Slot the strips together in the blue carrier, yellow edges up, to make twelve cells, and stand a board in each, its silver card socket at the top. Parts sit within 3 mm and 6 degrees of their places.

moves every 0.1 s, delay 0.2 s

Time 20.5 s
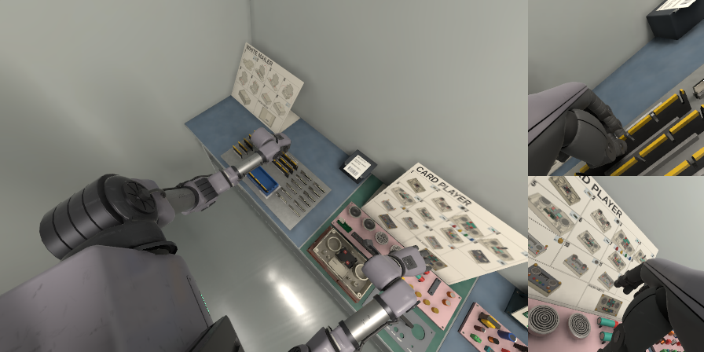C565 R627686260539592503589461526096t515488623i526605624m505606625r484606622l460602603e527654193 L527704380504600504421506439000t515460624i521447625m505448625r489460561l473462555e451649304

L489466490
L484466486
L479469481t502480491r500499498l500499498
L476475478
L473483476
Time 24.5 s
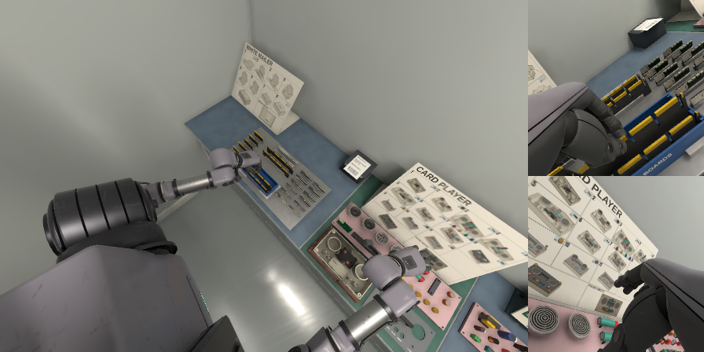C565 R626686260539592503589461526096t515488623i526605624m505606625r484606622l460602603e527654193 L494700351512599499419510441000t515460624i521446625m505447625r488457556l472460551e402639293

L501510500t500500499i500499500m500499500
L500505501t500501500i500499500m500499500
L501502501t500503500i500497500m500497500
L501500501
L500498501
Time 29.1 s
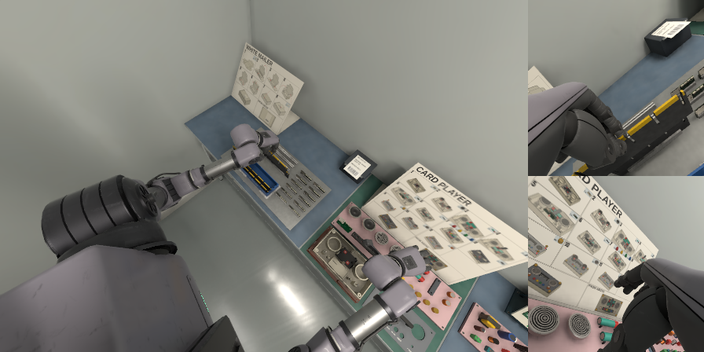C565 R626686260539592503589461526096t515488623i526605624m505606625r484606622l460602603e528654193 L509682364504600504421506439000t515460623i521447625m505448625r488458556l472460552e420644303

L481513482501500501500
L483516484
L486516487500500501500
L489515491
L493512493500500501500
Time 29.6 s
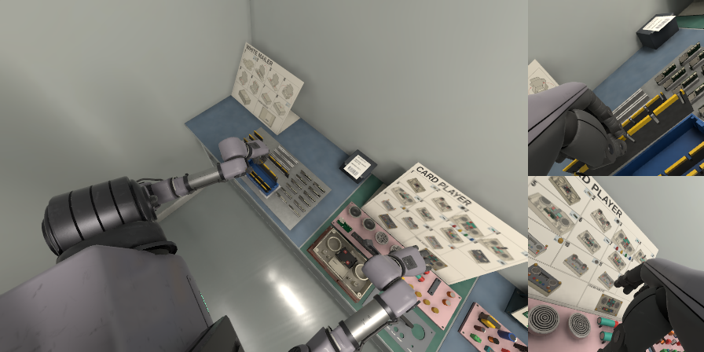C565 R626686260539592503589461526096t515488623i526605624m505606625r484606622l460602603e528654193 L500688355503600506421505439000t515460623i521447625m505448625r488458556l472460551e409642296

L496506497
hold
hold
hold
L500500500501500500500
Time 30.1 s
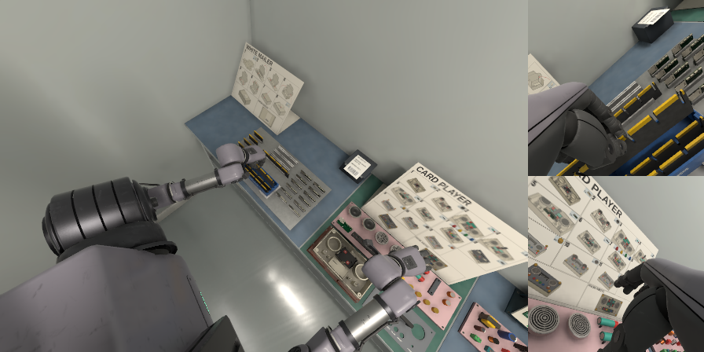C565 R626686260539592503589461526096t515488623i526605624m505606625r484606622l460602603e527654193 L497691354502600506421505439000t515460623i521447625m505448625r488458556l472460551e408642294

L501502500502500499500
L501505499503500498500
L501507499503499497500
L500506499503499497500
L500506499
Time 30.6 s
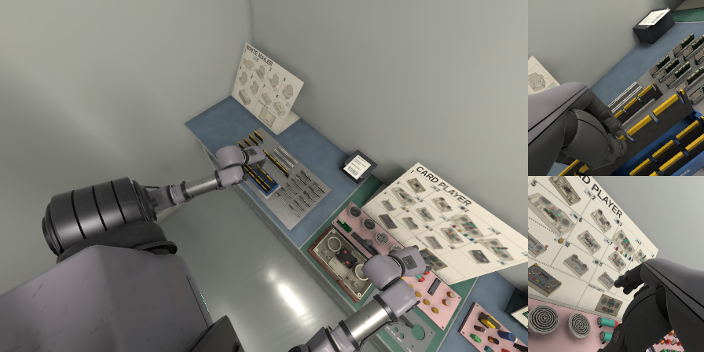C565 R626686260539592503589461526096t515488623i526605624m505606625r484606622l460602603e527654193 L498693353504599509422509439000t515460623i521447625m505448625r488458556l472460551e408644290

L500506499
L501506500501500500500
L501504500
L501503499
L501503499499500500500
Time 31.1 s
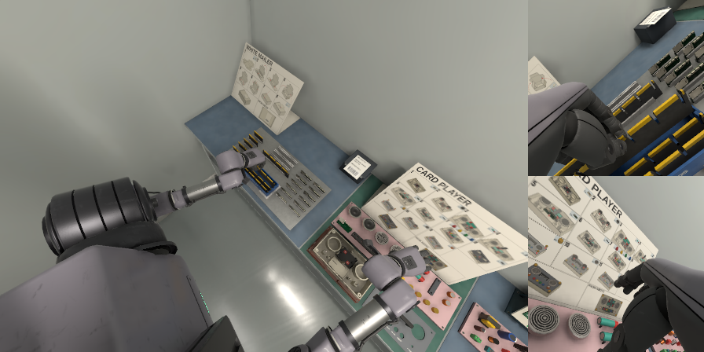C565 R627686260539592503589461526096t515488623i526605624m505606625r484606622l460602603e527654193 L498696353506599511422511439000t515460623i521447625m505448625r488458556l472460551e409645287

L500504500499500499500
L499505501498500498500
L498506501498500498500
L499504501
hold
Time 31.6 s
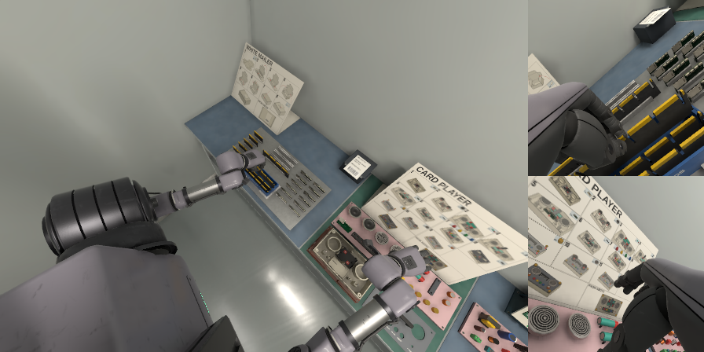C565 R626686260539592503589461526096t515488623i526605624m505606625r484606622l460602603e527654193 L498698353507599509422512438000t515460623i521447625m505448625r488458556l472460551e409645288

hold
hold
L500507500t501487496i499508497m500506497
L500514500t500498500i500501500m500501500
L500515500t500501500i500499500m500499500
L501512500
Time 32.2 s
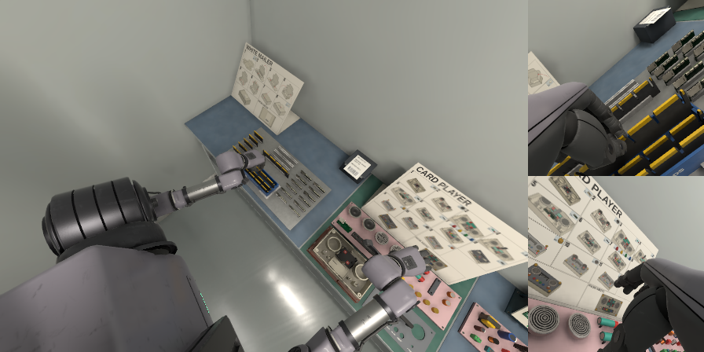C565 R626686260539592503589461526096t515488623i526605624m505606625r484606622l460602603e527654193 L498700353508599509422512438000t514461624i521447626m505448625r488458556l472460551e410646287

L501508501t500500499i500499499m500499499
L501504501t500501500m500499500
Lt500503500i500497500m500497500
L500500501
L500497501t500503500
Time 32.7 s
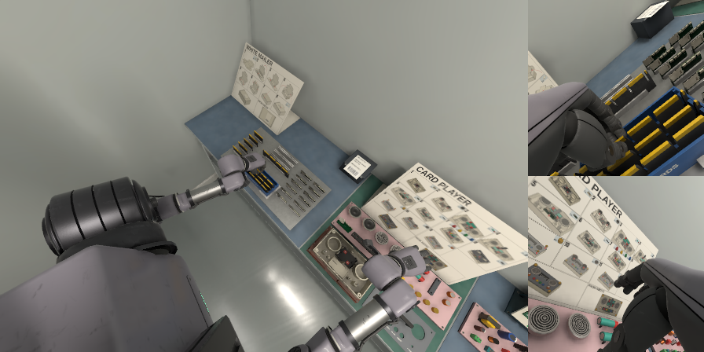C565 R626686260539592503589461526096t515488623i526605624m505606625r484606622l460602603e527654193 L498704354508599509422512438002t515462624i521446625m505446625r488458556l472460551e412647286

L500494500
L500489500
L501485501
L508486508499500501500t500499500i500498500m500498500r500501505l500501504
L517489516498500502500
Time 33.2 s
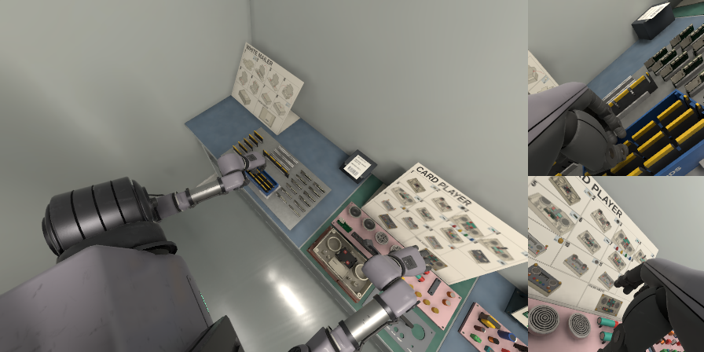C565 R626686260539592503589461526096t515488623i526605624m505606625r484606622l460602603e528654193 L499701354508599509422512438007t515465624i521443626m505444625r488458556l472460551e410646287

L526493523497500502500r500500506l500501505
L530497526497501503500t500500501r500501505l500501504
L529502526497501503500r500501505l500501504
L527506524497500503500
L521510518497500502500
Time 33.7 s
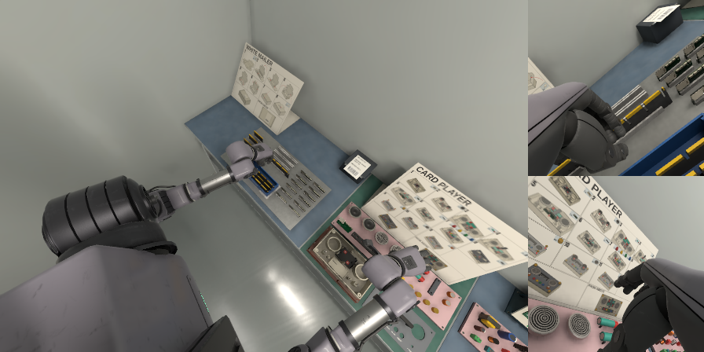C565 R626686260539592503588461526096t515488623i526605624m505606625r484606622l460602603e527654193 L509698363504600505421506439008t515465624i521441626m505442625r489459564l473462557e427649296

L513513512
L505517506500500501500
L502518502
L500511500
L500504500
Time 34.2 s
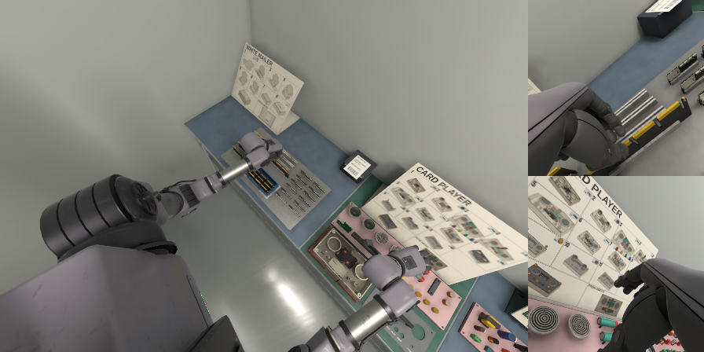C565 R626686260539592503589461526096t515488623i526605624m505606625r484606622l460602603e527654193 L517704370501600501421502439009t515465625i521441626m505442625r489460566l473462559e439651299

hold
L500500500
Lt500497500i500502500m500501500
L499500500t500494500i499506500m500505500
hold
L499500501t500494500i499506500m500505500
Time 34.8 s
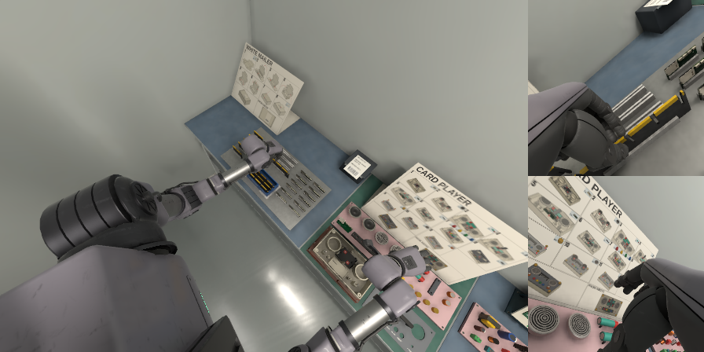C565 R626686260539592503589461526096t515488623i526605624m505606625r484606622l460602603e527654193 L517706370501600502421502438007t515464625i521442626m505442625r489460566l473462559e439651298

Lt501497499i500502499m500501500
L499501500499500500500t502489496i500506497m500503498r500500499l500500499
Lt502480492i499510496m500507496r500500497l500500497
L499500499501500498500t503476489i499513494m500510494
L500499499503500497500t503477490i499513495r500500497
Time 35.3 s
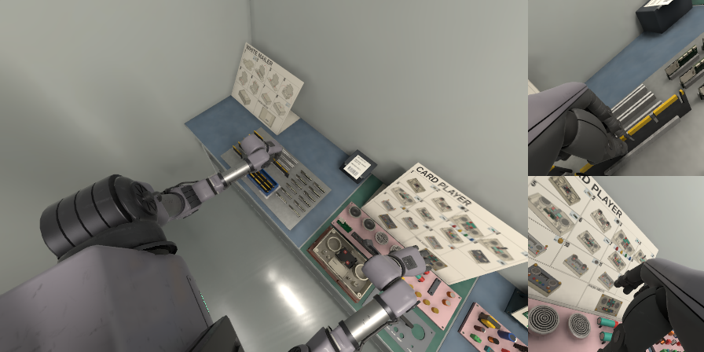C565 R627686260539592503589461526096t515488623i526605624m505606625r484606622l460602603e527654193 L516706371501600501421501438000t515460625i521446626m505446625r489460566l473462559e439651299

L499499499i499514494r500500497l500500498
L500498500501500499500l500500498
L500492501r500500497l500500498
L498486499r500499497l500500498
L490478491
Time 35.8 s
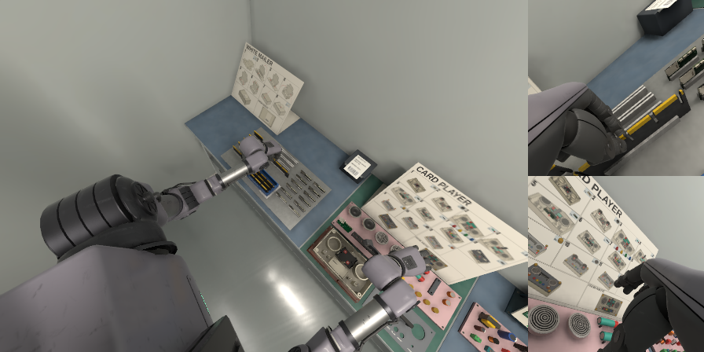C565 R627686260539592503589461526096t515488623i526605624m505606625r484606622l460602603e528654193 L516705370504600504421505438000t515459624i521446626m505447625r489460561l473462555e437651298

L480474483r500499497l500499498
L472474475
L471477473
L475486476501501501500r500499499l500499499
L481496482502501502500
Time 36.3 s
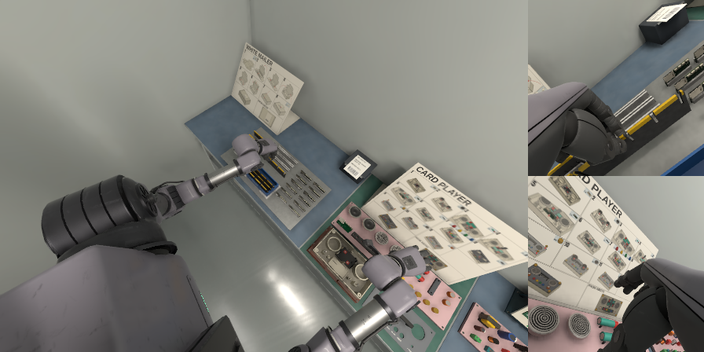C565 R626686260539592503589462526096t515488623i526605624m505606625r484606622l460602603e528654193 L508694363504600504421506438000t515459624i521446626m505447625r488458557l473461552e419647297

L489500490
hold
hold
hold
L500501500
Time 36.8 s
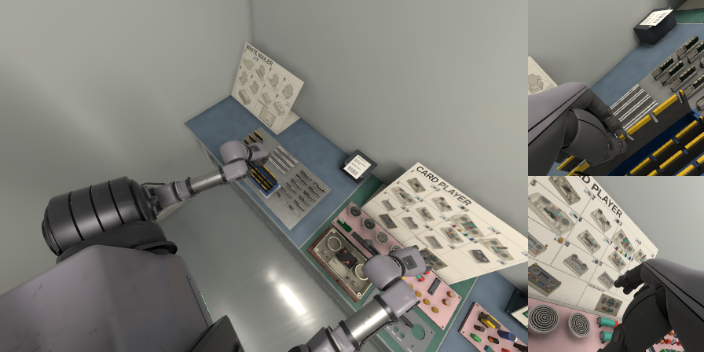C565 R626686260539592503589461526096t515488623i526605624m505606625r484606622l460602603e528654193 L501691357502600506421506439000t515459624i521446626m505447625r488458556l472460552e412644295

L500503499
L501505499500499499500
L501506499
L500506500499499499500
L500506500
